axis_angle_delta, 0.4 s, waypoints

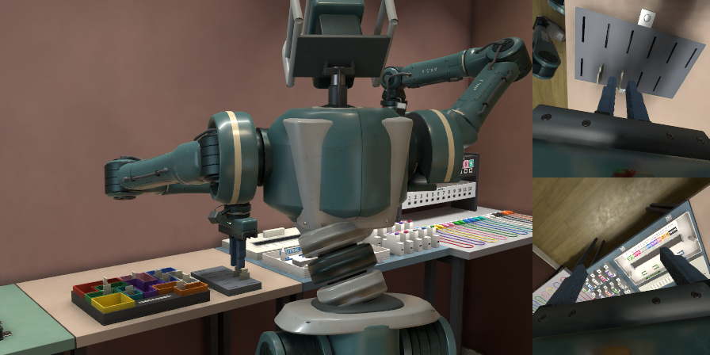R 385 -288 317, 0 0 -100, 0 100 0, 110. L 394 130 56, 1 0 -100, 92 40 1, 16. Base. Camera -1175 444 516, 96 -24 -15, -24 -97 0

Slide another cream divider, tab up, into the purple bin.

right position: 0.0 0.0 0.0
left position: 0.0 0.0 -0.8; rotation: -0.58 -0.65 0.48 0.1; gripper: 0.0
base: 0.0 0.0 0.0
